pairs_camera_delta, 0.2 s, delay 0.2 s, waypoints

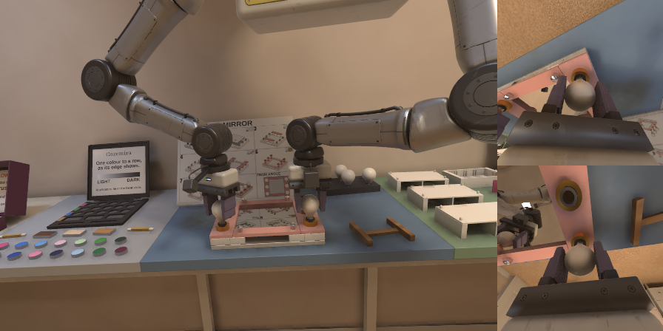R 146 94 712, 8 97 24, 100 -7 -7, 44. L -69 109 725, 8 97 23, -79 -8 61, 44. Base. Camera 361, -8 -97 -24

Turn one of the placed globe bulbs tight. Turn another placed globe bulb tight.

R: rotation rx=+3.8 ry=+43.0 rz=+10.6 grip=+10 | L: position x=+1 y=+1 z=+2 rotation rx=+3.7 ry=+42.8 rz=+10.2 grip=+10 | base forward=+0 left=+1 turn_left=+0.0
